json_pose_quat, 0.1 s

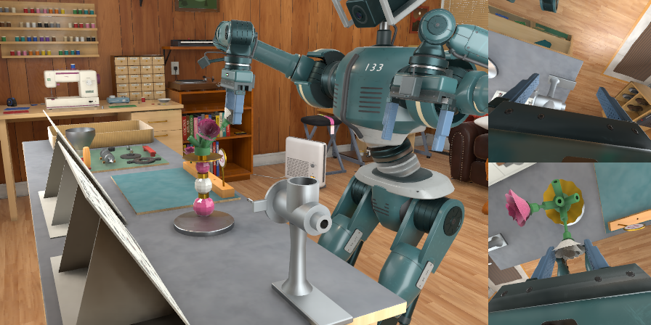R 429 -115 283, 9 -2 -100, -19 -98 0, 55. L 289 330 289, 20 0 -98, 0 100 0, 110. Base. Camera 1013 921 467, -50 -83 -25, -86 51 0
{"right": {"position": [0.429, -0.115, 0.283], "rotation": [0.003, 0.994, -0.095, 0.047], "gripper": 0.055}, "left": {"position": [0.289, 0.330, 0.289], "rotation": [0.101, 0.001, 0.995, 0.000], "gripper": 0.110}, "base": [0.000, 0.000, 0.000]}

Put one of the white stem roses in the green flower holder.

{"right": {"position": [0.431, -0.115, 0.281], "rotation": [0.004, 0.994, -0.096, 0.048], "gripper": 0.045}, "left": {"position": [0.289, 0.329, 0.289]}}
